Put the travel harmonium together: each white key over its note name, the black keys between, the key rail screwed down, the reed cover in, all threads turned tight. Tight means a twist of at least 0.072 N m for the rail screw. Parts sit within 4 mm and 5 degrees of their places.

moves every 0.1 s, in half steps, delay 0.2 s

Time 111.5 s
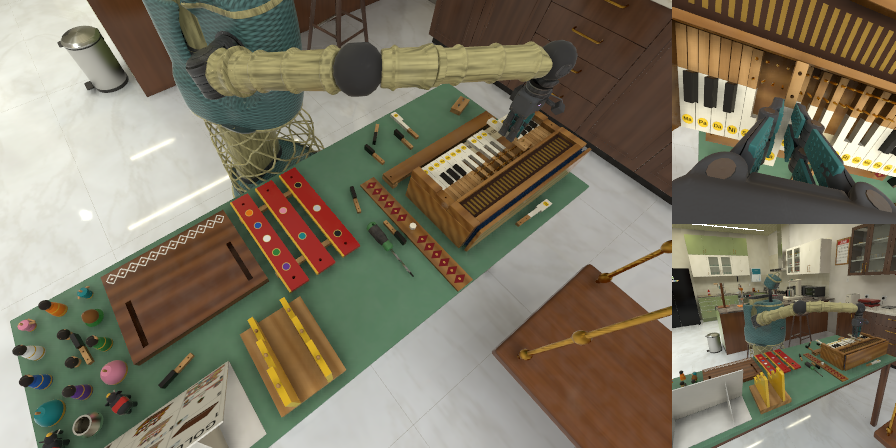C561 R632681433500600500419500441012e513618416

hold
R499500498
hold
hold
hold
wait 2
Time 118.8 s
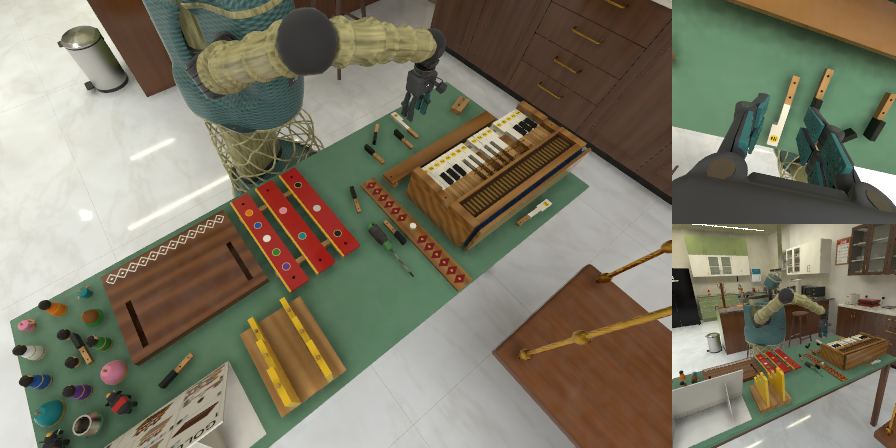C561 R566700477500600499418500442048e486593401

R500500500502500499500
hold
hold
hold
hold
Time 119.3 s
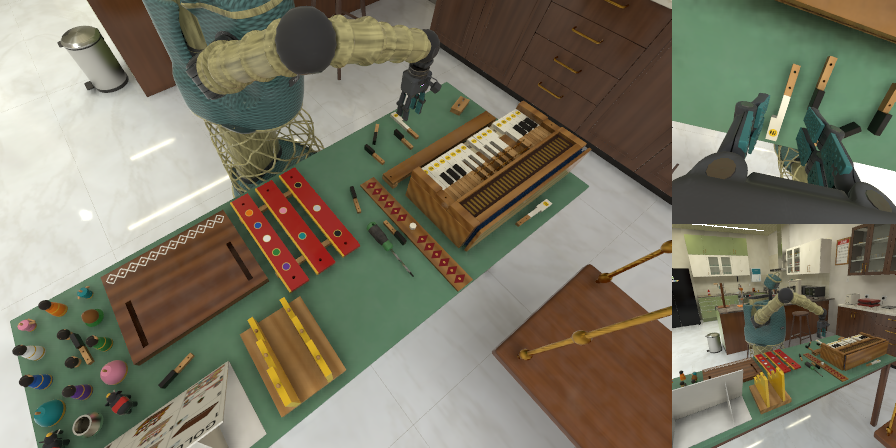C561 R563701478500600500418500442048e486593400

hold
R498522501500500500484
R498546501
R500558500
R500554500
R498542501
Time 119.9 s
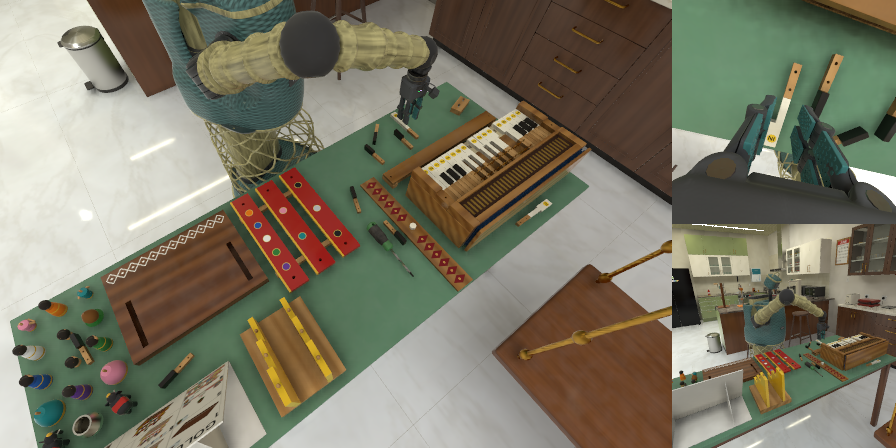C561 R563707478500600500418500442032e488595401

R498530501
R498514501
hold
hold
R502500499500500500475
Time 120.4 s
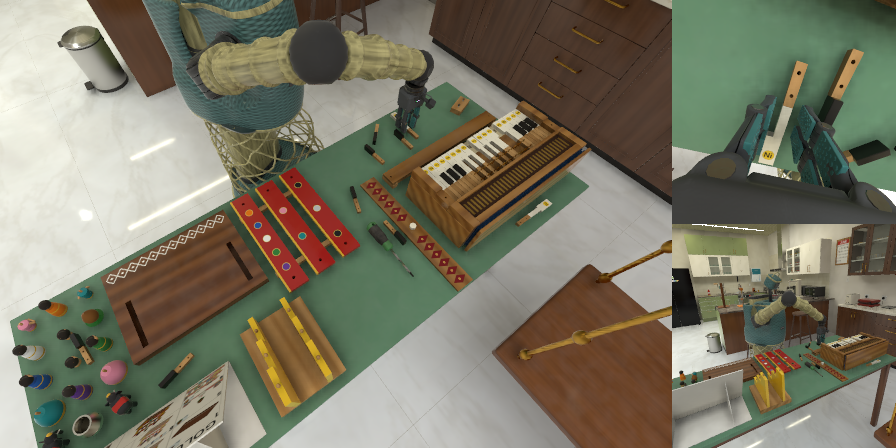C561 R563716478500600500418500442032e492599401

hold
hold
hold
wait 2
R499468503
R501436502
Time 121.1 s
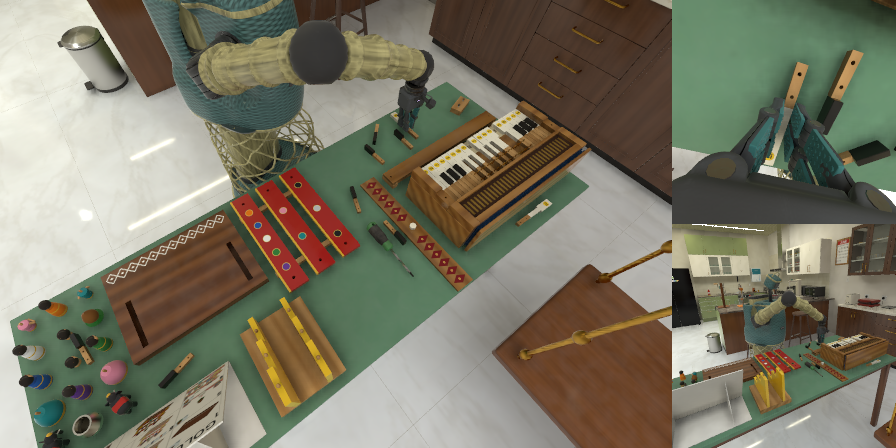C561 R563716478500600500418500442012e492599401

R500410500
R503400497
R513398484
R525408469499498503500
R544432447
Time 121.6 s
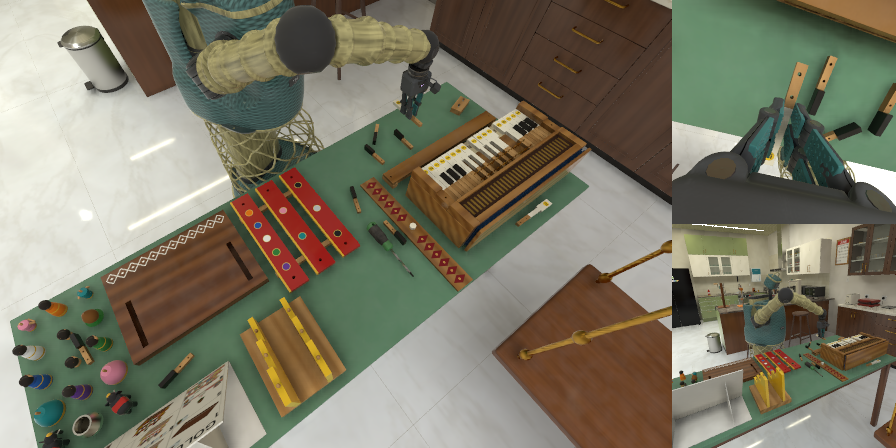C561 R563698478501600500418501442012e485591400

R561460428
R568482419500500500500
R569492416e509534479
R568494415
R568494415499498498500
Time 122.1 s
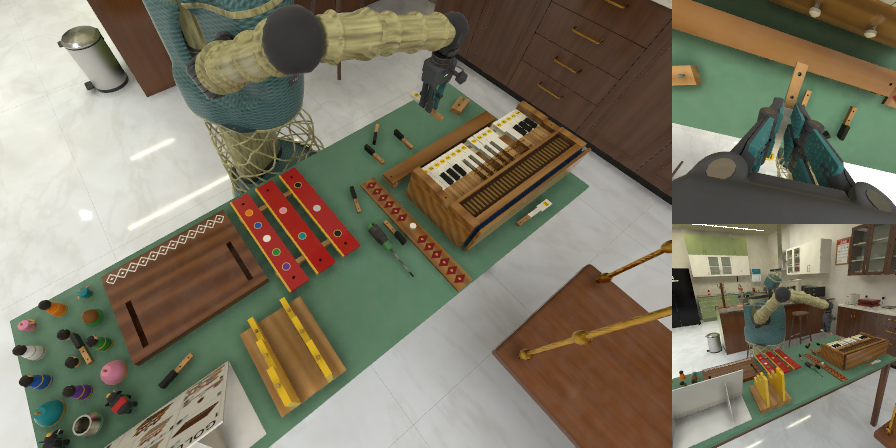C561 R576682463499600500419500441012e481591397

R569494416
R569494416
R571496416
R569496416
R565498422497498499500
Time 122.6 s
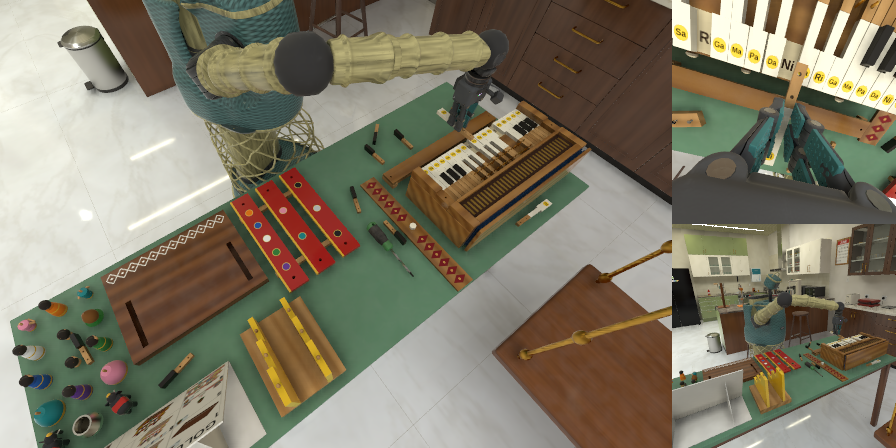C561 R595679440499600501419500441012e486600394

R556500432
R540508453
R525516471
R512512487
hold
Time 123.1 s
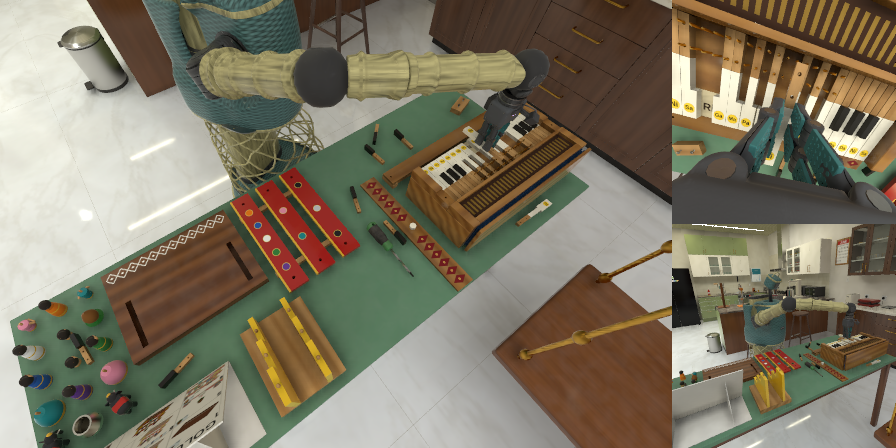C561 R611679420499600501420500440012e493609396

R499500503
hold
hold
hold
hold
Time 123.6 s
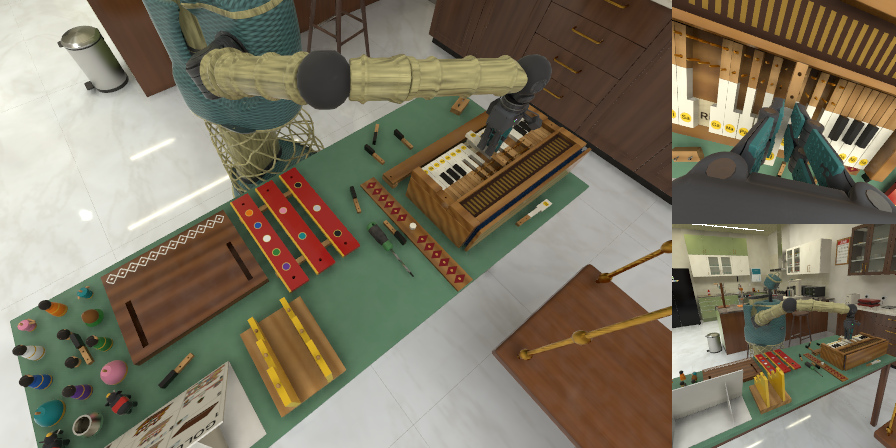C561 R612681419500600500420500440012e494610396

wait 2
R500502500
R500506500
R501510502
R501512502
R500512500
R500510500
R500510500
